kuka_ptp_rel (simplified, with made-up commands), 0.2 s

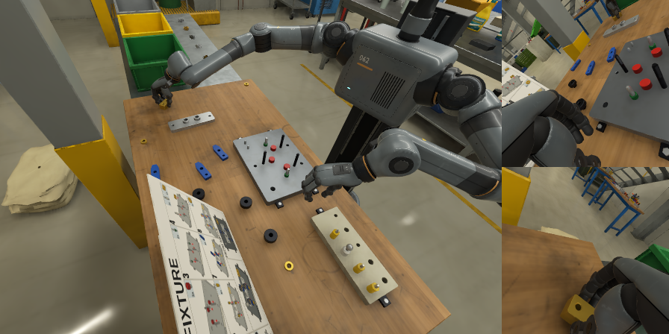R joints 49 72 -60 63 52 -59 74, 645 -622 19, 0 0 -100, 52 -85 0, 22, tips 17 27 124, 25 65 125, 6 66 124, -14 63 121. L joints 33 67 -32 130 67 -61 11, 526 132 108, 8 -2 -100, -65 76 -7, 27, tips 17 -25 124, 26 -69 124, 6 -68 125, -14 -68 121. Torso joints 603. Base. Camera 929 263 626, -45 -46 -76, -77 63 7

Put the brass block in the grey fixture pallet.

R: PTP_REL {A1 0.12, A2 2.09, A3 0.96, A4 3.35, A5 0.41, A6 -1.97, A7 0.22}
R: GRIP(7.6)
R: SET_index({index_x 0.0, index_y -0.9, index_z -0.1})
L: PTP_REL {A1 -3.05, A2 4.90, A3 5.30, A4 -3.76, A5 9.52, A6 1.23, A7 -8.58}
L: GRIP(26.4)
